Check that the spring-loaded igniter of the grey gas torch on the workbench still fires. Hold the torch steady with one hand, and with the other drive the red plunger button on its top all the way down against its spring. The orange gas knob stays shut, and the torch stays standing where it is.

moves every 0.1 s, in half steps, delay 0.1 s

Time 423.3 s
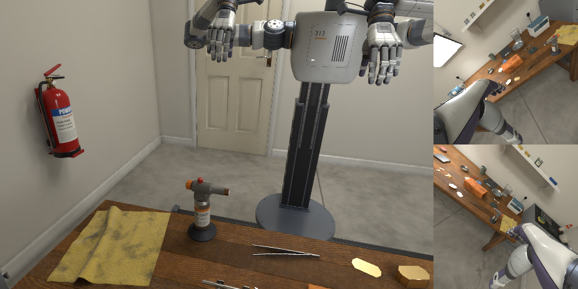C525 R512517471500600500476500403096t515488623i521606624m504606625r487607622l472604602e480505560 L608525432500600500524500597096t515512623i521394624m504394625r487393622l472396602e696485442

hold
B500497500
B500488500
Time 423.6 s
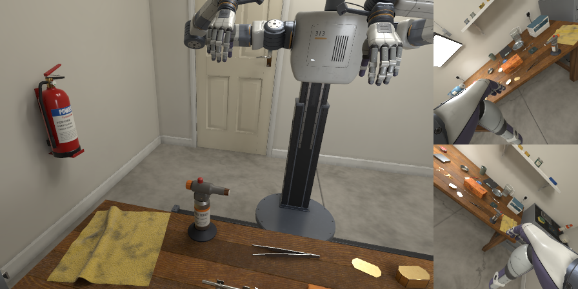C525 R511517471500600500476500403096t515488623i521606624m504606625r487607622l472604602e480505560 L608525432500600500524500597096t515512623i521394624m504394625r487393622l472396602e696485442

B500476500
B499464500
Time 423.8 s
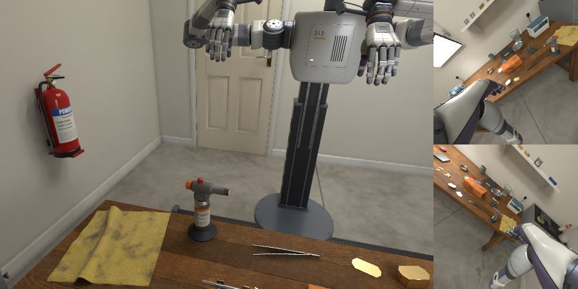C525 R508517472499600500476500403096t515488623i521606624m504606625r487607622l472604602e476505561 L604525433499600500524500597096t515512623i521394624m504394625r487393622l472396602e691485443

B499455500
B500446500
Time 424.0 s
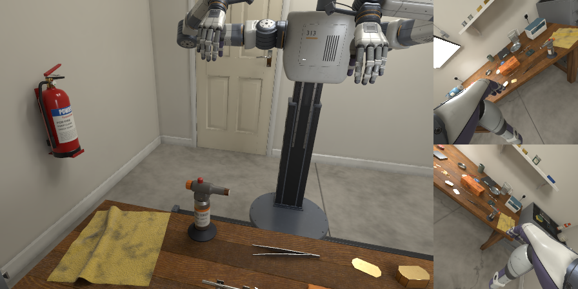C525 R498517475500600500476500403096t515488623i521606624m504606625r487607622l472604602e466505564 L594525436500600500524500597096t515512623i521394624m504394625r487393622l472396602e682485446

B500440500
B499436500
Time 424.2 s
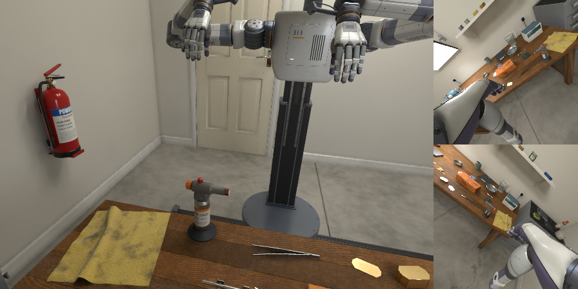C525 R485517478500600500476500403096t515488623i521606624m504606625r487607622l472604602e454505567 L581525439500600500524500597096t515512623i521394624m504394625r487393622l472396602e669485449

B499436500
B499438500
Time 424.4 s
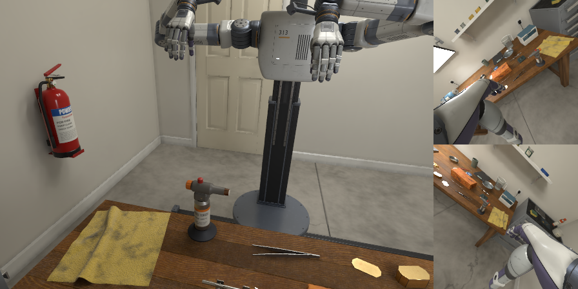C525 R471517482500600500476500403096t515488623i521606624m504606625r487607622l472604602e440505571 L567525443500600500524500597096t515512623i521394624m504394625r487393622l472396602e655485453

B499440501
B500445501
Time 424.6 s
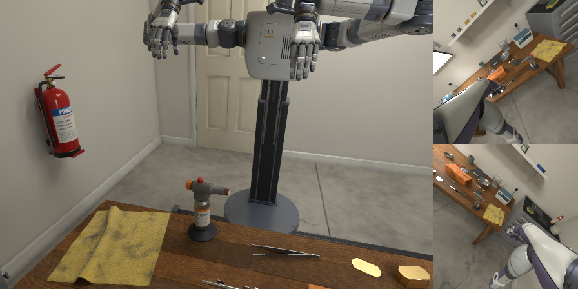C525 R458517485500600500476500403096t515488623i521606624m504606625r487607622l472604602e427505574 L554525447500600500524500597096t515512623i521394624m504394625r487393622l472396602e642485456

B500452500
B499461500
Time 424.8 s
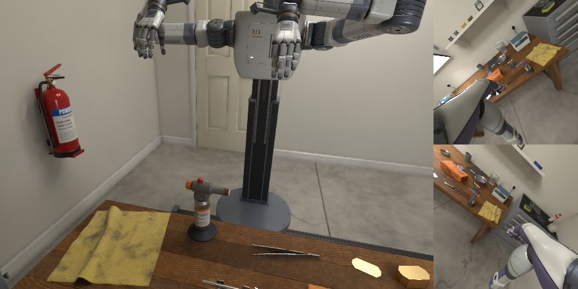C525 R447517488500600500476500403096t515488623i521606624m504606625r487607622l472604602e416505577 L543525449500600500524500597096t515512623i521394624m504394625r487393622l472396602e632485459

B499473500
B500484500
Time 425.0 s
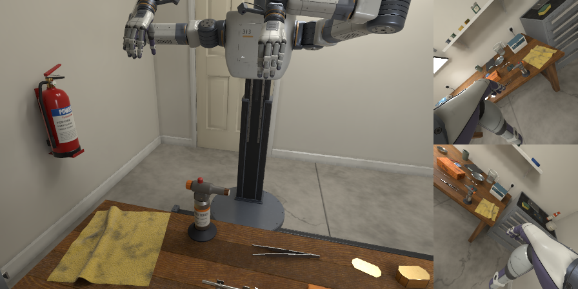C525 R440518490500600500476500403096t515488623i521606624m504606625r487607622l472604602e410505579 L536525451501600500524500597096t515512623i521394624m504394625r487393622l472396602e625485461

hold
hold
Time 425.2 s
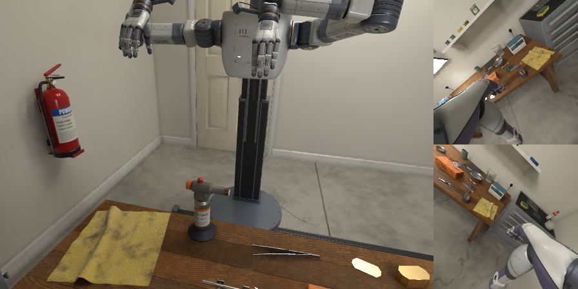C525 R439517490500600500476500403096t515488623i521606624m504606625r487607622l472604602e408505579 L535525452500600500524500597096t515512623i521394624m504394625r487393622l472396602e624485461

hold
hold
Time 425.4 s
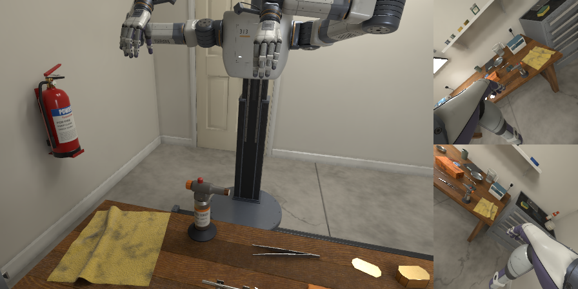C525 R440517489500600500476500403096t515488623i521606624m504606625r487607622l472604602e409505579 L537525451500600500524500597096t515512623i521394624m504394625r487393622l472396602e624485461

hold
hold
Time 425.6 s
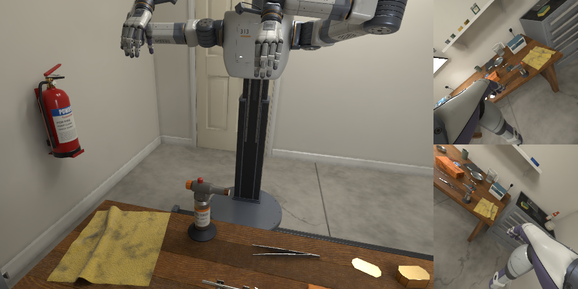C525 R440517490500600500476500403096t515488623i521606624m504606625r487607622l472604602e409505579 L536525451500600500524500597096t515512623i521394624m504394625r487393622l472396602e624485461

hold
hold
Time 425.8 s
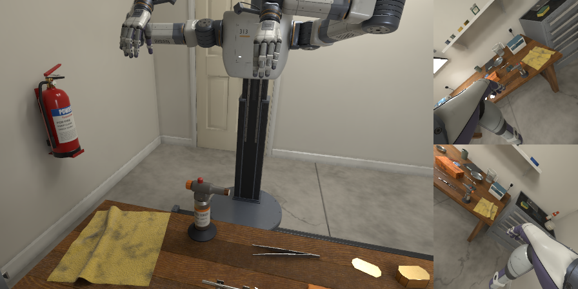C525 R439517490500600500476500403096t515488623i521606624m504606625r487607622l472604602e408505579 L536525451500600500524500597096t515512623i521394624m504394625r487393622l472396602e624485461

hold
hold
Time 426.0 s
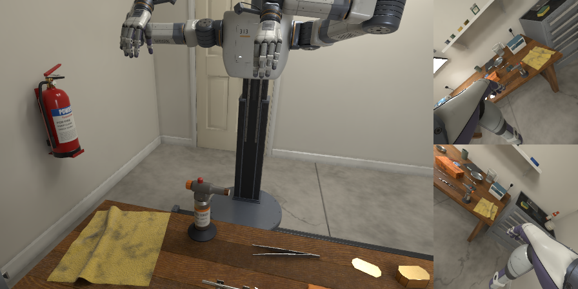C525 R440517490500600500476500403096t515488623i521606624m504606625r487607622l472604602e408505579 L536525451500600500524500597096t515512623i521394624m504394625r487393622l472396602e624485461

hold
R500506500e500506500 L500506500e500506500
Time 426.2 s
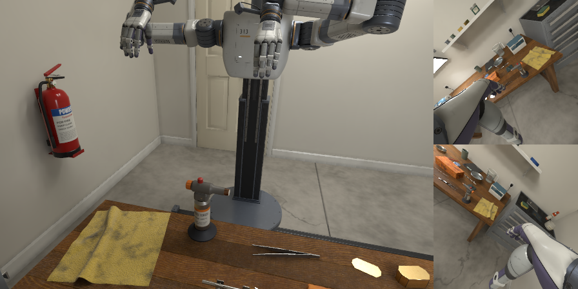C525 R440517490500600500476500403096t515488623i521606624m504606625r487607622l472604602e408505579 L536525451500600500524500597096t515512623i521394624m504394625r487393622l472396602e624485461

R500522500e500522500 L500522500e500522500
R500538500e500538500 L500540500e500538500
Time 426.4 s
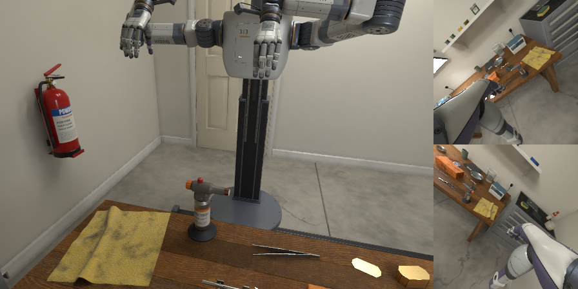C525 R440519490500600500476500403096t515488623i521606624m504606625r487607622l472604602e408506579 L536527451500600500524500597096t515512623i521394624m504394625r487393622l472396602e624487461

R500550500e500544504 L500550500e500548500
R499554498e501544506 L499552498e500550500
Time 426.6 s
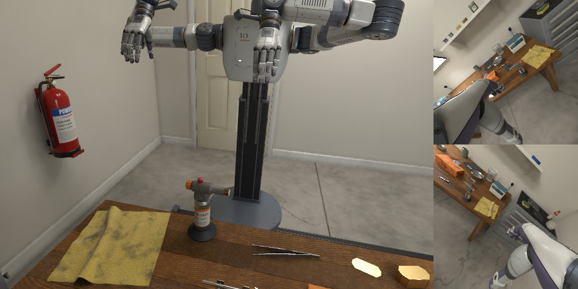C525 R440524490500600500476500403096t515488623i521606624m504606625r487607622l472604602e408511579 L536532451500600500524500597096t515512623i521394624m504394625r487393622l472396602e624492461

R500550500e501546502 L500550500e500548500
R500538500e499550494 L500538500e500542500
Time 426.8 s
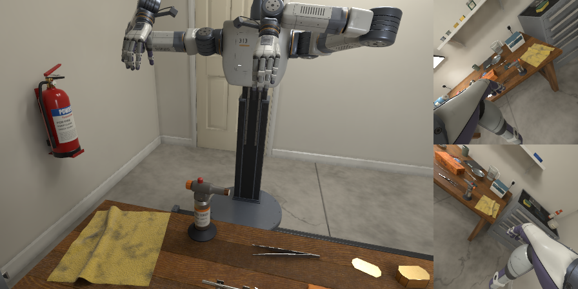C525 R440530490500600500476500403096t515488623i521606624m504606625r487607622l472604602e409516580 L536538451500600500524500597096t515512623i521394624m504394625r487393622l472396602e624497461

R500520500e498534492 L500520500e500526500
L500506500
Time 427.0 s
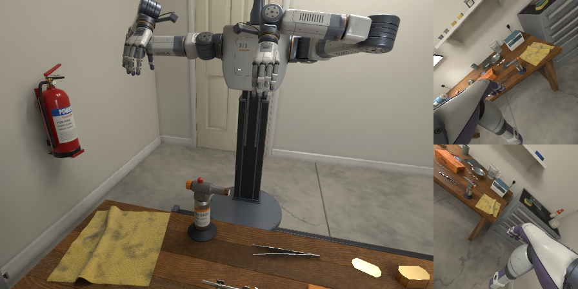C525 R440532490500600500476500403096t515488623i521606624m504606625r487607622l472604602e408520579 L536540451500600500524500597096t515512623i521394624m504394625r487393622l472396602e624500461

hold
hold
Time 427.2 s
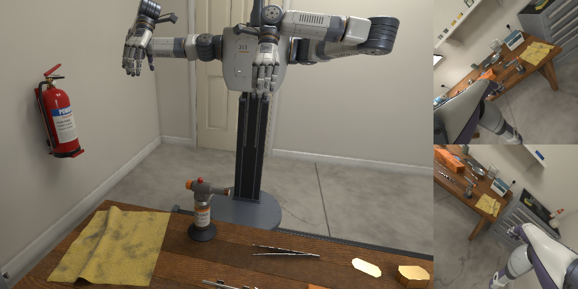C525 R440532490500600500476500403096t515488623i521606624m504606625r487607622l472604602e408520579 L536540451500600500524500597096t515512623i521394624m504394625r487393622l472396602e624500461

hold
hold
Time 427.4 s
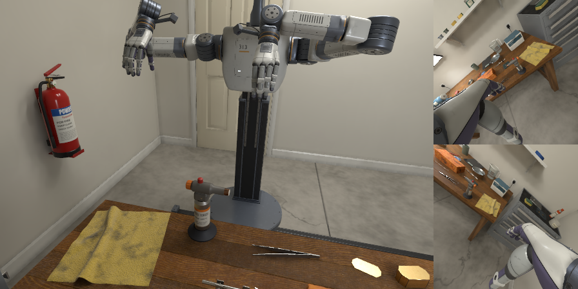C525 R440532490500600500476500403096t515488623i521606624m504606625r487607622l472604602e408520579 L536540451500600500524500597096t515512623i521394624m504394625r487393622l472396602e624500461

Lt501500500i500499500
Lt524485503i501491496m500495499r500499500
Lt552455494i502480490m500483497r499490497l499497498
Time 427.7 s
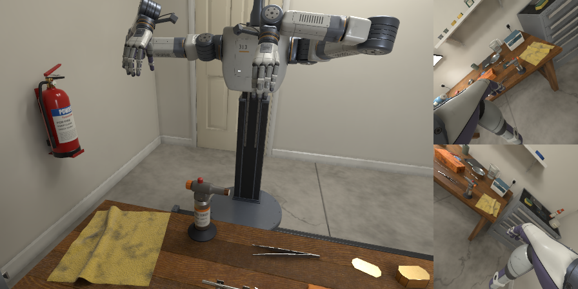C525 R440532490500600500476500403096t515488623i521606624m504606625r487607622l472604602e408520579 L536540451500600500524500597096t520510624i521393624m504393625r487393622l472396602e624500461

Lt558426475i505465476m500470490r498479491l496495496
Lt530411456i505468475m500463481r496475486l491488490
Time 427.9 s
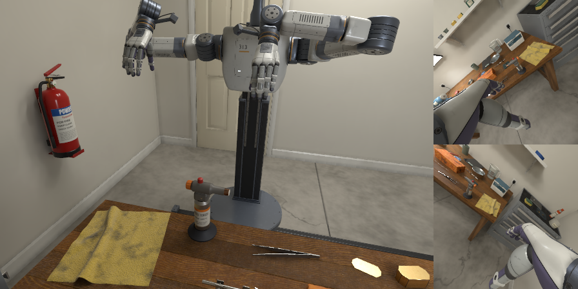C525 R440532490500600500476500403096t515488623i521606624m504606625r487607622l472604602e408520579 L536540451500600500524500597082t566473618i523376615m504377622r487383618l471394602e624500461

R500500500 Lt494426457i503482483m501476486r496475481l489482483
Lm501487490r497484486
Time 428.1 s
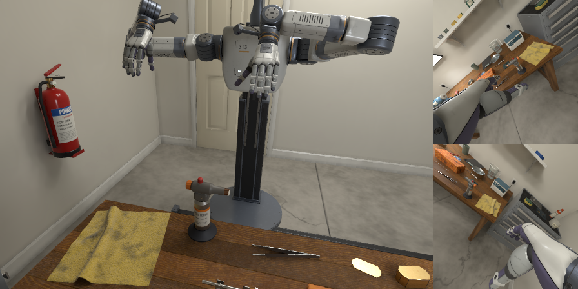C525 R440532490500600500476500403096t515488623i521606624m504606625r487607622l472604602e408520579 L536540451500600500524500597038t570409582i526359600m504353608r483363604l463383592e624500461

Lt484482490i500500499m500493494r499494495l496495495
Lt493498500i496513512m499508506r500504504l499498498
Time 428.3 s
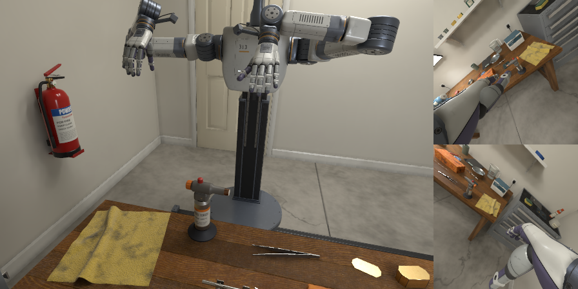C525 R440532490500600500476500403096t515488623i521606624m504606625r487607622l472604602e408520579 L536540451500600500524500597030t562400576i526360601m505350606r483359601l461379589e624500461

Lt494515510i491544525m499551520r501529517l501513510
Lt486530512i491573524m500594501r504578510l507550515
